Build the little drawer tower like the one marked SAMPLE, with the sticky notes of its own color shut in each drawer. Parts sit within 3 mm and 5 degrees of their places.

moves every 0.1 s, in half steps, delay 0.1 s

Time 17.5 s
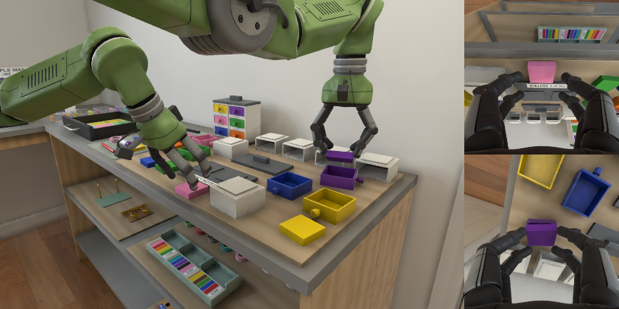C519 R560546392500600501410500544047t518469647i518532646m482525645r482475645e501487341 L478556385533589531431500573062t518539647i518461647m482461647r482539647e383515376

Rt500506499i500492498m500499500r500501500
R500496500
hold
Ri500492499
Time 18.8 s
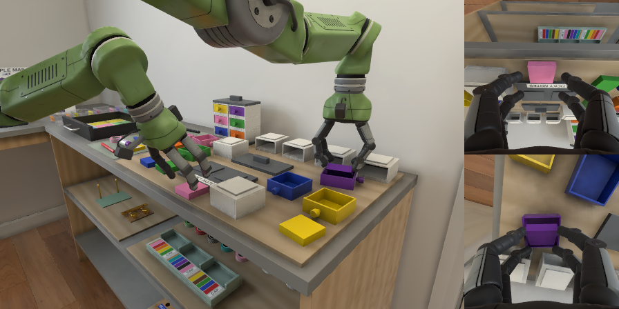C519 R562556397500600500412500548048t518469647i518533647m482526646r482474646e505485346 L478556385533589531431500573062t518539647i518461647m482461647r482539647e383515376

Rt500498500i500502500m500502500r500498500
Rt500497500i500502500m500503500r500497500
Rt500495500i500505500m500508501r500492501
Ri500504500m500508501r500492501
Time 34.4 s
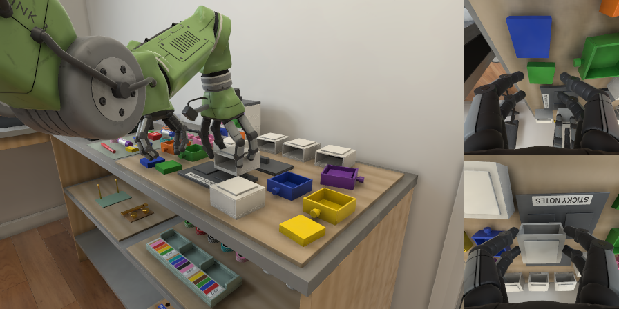C519 R500551399514598513430500572071t518456647i518544647m482543647r482456647e464507321 L459556422526591466580500561058t518537647i518463647m482464646r482536646e396512384

R498498499
hold
hold
R492504491
R484508483
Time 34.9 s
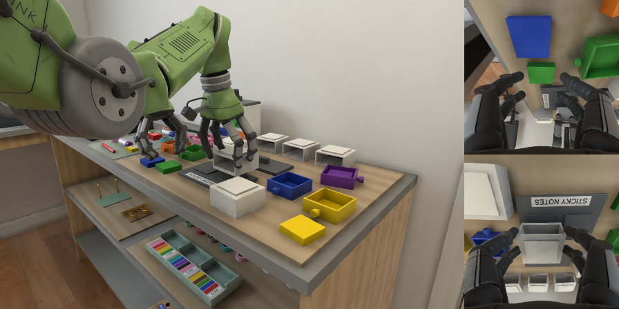C519 R500551399513598513430500572071t518456647i518544647m482543647r482456647e465507321 L459556422526591466580500561058t518537647i518463647m482464646r482536646e396512384

R483508480502498499500
R486508483
R493508489
R497508497
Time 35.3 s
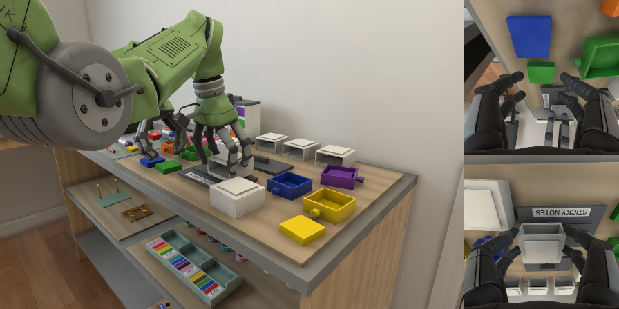C519 R497553396514598514430499571071t518456647i518544647m482543647r482456647e462509316 L459556422526591466580500561058t518537647i518463647m482464646r482536646e396512384

R498508499
R500508500t500506500i500492500m500493500r500509500
R501506498t500502500i500497500m500497500r500503500
Rt500499500i500501500m500501500r500499500
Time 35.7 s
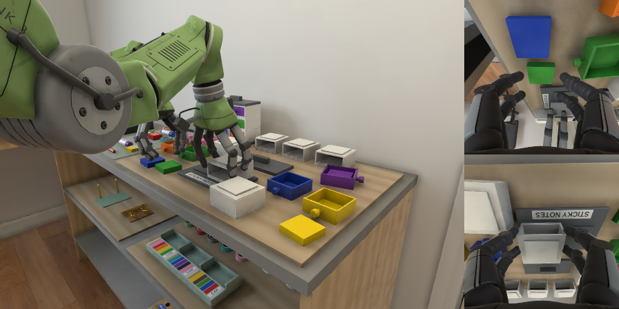C519 R497556396514598514430499571072t518456647i518544647m482543647r482455647e462509316 L459556422526591466580500561058t518537647i518463647m482464646r482536646e396512384

Ri500501500m500501500r500499500
R498500499t500498500i500502500m500502500r500498500
Rt500497500i500502500m500502500r500498500
Rt500495500i500505500m500505500r500495500
Ri500504500r500496500
Rt500498500r500498500
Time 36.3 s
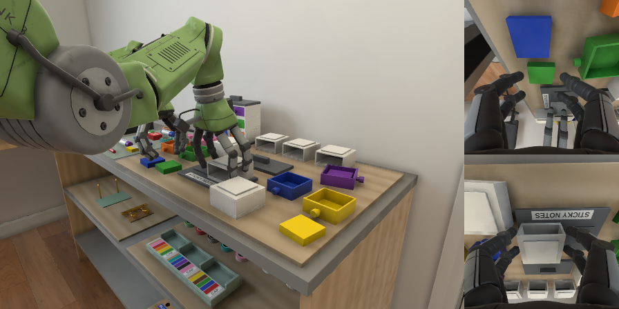C519 R496556396514598514430499571079t518452647i518547647m482547647r482452647e462509316 L459556422526591466580500561058t518537647i518463647m482464646r482536646e396512384

hold
hold
R499486498 L499512496
R499472498 L498524493502500501500t500497499i500503499m500503500r500497500
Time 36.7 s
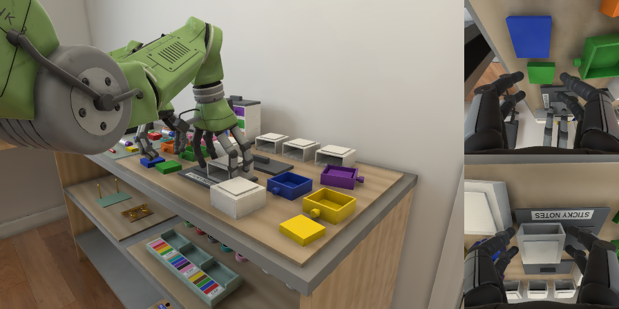C519 R496555396514598514430499571083t518450647i518550647m482550647r482450647e462509316 L459556422526591466579500561058t518537647i518463647m482464646r482536646e396512384

R501460496500506500500 L499524496t500495499i500505499m500505500r500495500
R502456492498512501500t500499500i500501500m500501500r500499500 L499520498t500495500i500505500
R502468488498518501500 L498512499t500495500i500505500m500505500r500495500
R502486486497526503500 Lt500498500i500503500
